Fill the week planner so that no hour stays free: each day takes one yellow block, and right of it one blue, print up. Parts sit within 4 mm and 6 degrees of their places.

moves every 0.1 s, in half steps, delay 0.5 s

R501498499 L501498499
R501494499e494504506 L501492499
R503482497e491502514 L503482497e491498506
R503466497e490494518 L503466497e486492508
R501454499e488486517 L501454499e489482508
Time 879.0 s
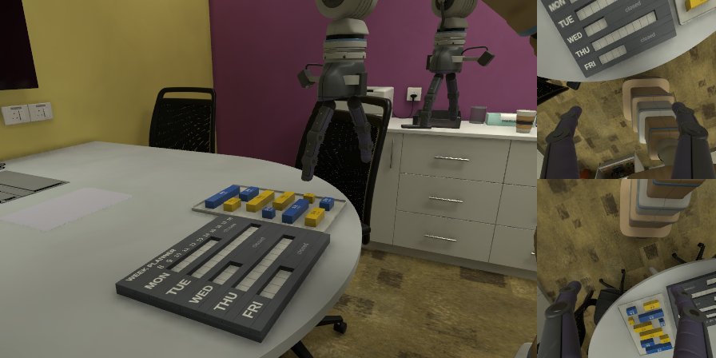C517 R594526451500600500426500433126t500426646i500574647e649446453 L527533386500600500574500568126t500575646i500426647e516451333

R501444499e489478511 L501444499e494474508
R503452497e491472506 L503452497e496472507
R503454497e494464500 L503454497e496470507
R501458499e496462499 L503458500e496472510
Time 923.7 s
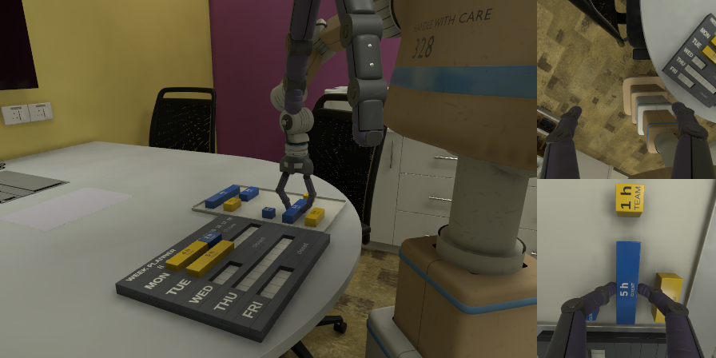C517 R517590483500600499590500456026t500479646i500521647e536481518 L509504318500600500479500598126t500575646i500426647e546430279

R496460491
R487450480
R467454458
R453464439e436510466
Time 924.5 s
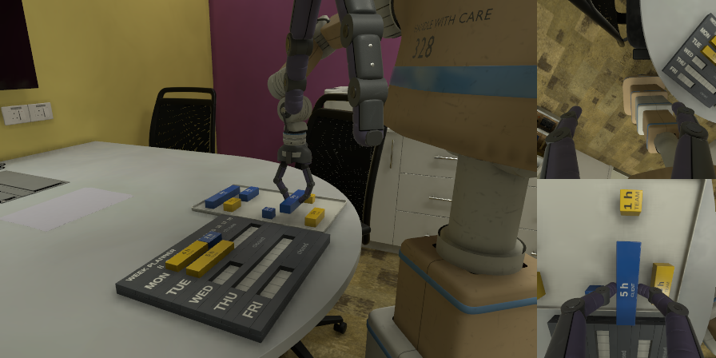C517 R513579478500600499590500456024t500480646i500521646e535479518 L509504318500600500479500598126t500575646i500426647e546430279

R441498428500500502500
R444498431
R450500438
R462504452
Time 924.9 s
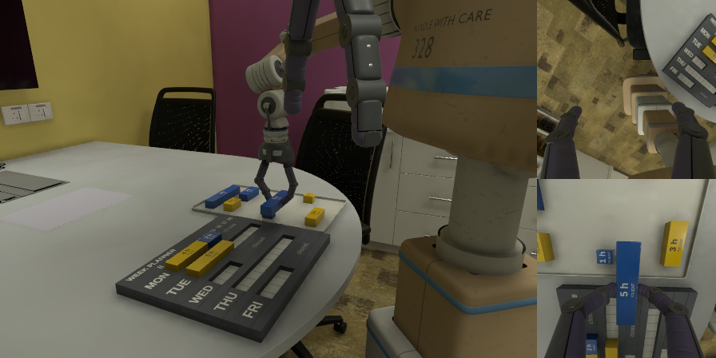C517 R500577463501600500590499456024t500480646i500521646e518482506 L509504318500600500479500598126t500575646i500426647e546430279

R478508468
R489510482
R496506493
R500502500
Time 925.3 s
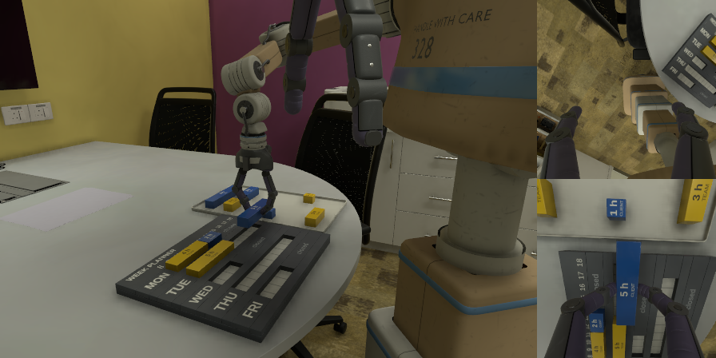C517 R488578448500600500590500456024t500480646i500521646e506485492 L509504318500600500479500598126t500575646i500426647e546430279

hold
hold
R504496499
hold
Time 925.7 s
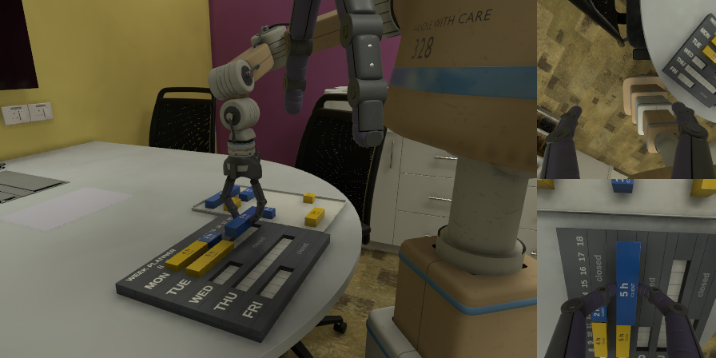C517 R484580444500600500590500456024t500480646i500521646e504486487 L509504318500600500479500598126t500575646i500426647e546430279

R502498500
R501502498502500500500
R501508496503500497500
R501512496
R499512496
R499508496
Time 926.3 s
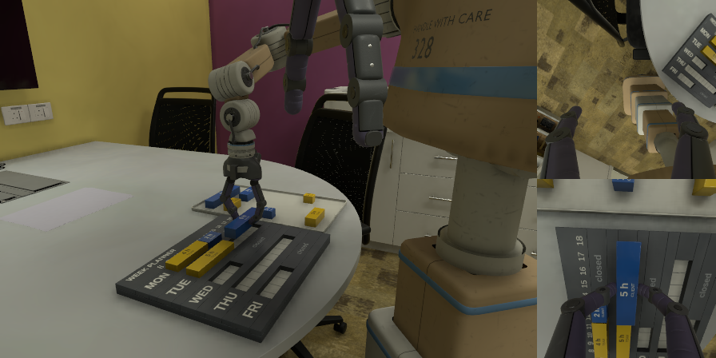C517 R484581444500600500590500456024t500480646i500521646e504487487 L509504317500600500479500598126t500575646i500426647e546430279

R501504496
R501504498
R502504500
R502506500
